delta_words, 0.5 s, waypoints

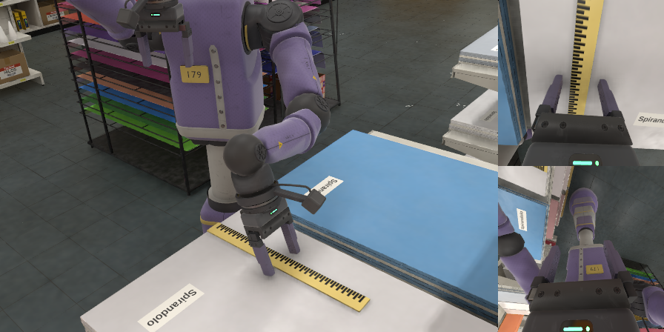R -162 271 855, 0 100 0, -97 0 23, 68. L 14 530 618, 26 94 -23, -66 0 -75, 55. Camera 584, -3 50 86, 100 7 0

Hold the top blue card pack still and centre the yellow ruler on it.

R right 0 L right 0 tipaway 0 close 55
